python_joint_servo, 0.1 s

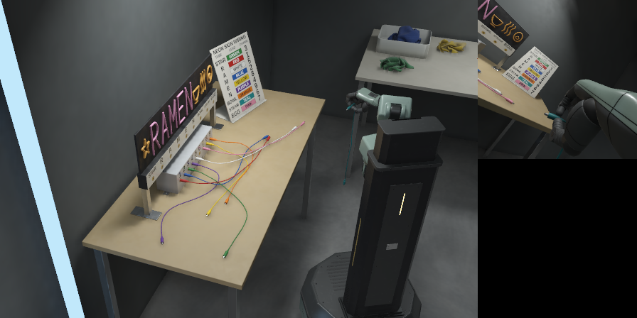R joints 33 52 132 75 -103 3, 553 -21 958, 50 43 -76, 56 51 66, 0, tips 22 45 128, 25 69 131, 8 54 76, -13 52 68. Torso joints 213. Base. Camera -1654 845 2305, 80 -11 -59, -14 -99 0
arm.servo_j([0.575, 0.910, 2.295, 1.316, -1.798, 0.048])
arm.gripper.move(0.000)
arm.move_thumb(0.022, 0.045, 0.128)
arm.move_index(0.025, 0.069, 0.131)
arm.move_middle(0.008, 0.054, 0.076)
arm.move_ring(-0.013, 0.052, 0.068)
torso.move(0.213)
base.move(0.000, 0.000, 0.000)

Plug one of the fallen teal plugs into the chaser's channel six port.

arm.servo_j([0.575, 0.894, 2.301, 1.314, -1.794, 0.038])
arm.move_thumb(0.022, 0.050, 0.125)
arm.move_index(0.025, 0.064, 0.128)
arm.move_middle(0.008, 0.053, 0.076)
arm.move_ring(-0.013, 0.052, 0.067)
torso.move(0.238)
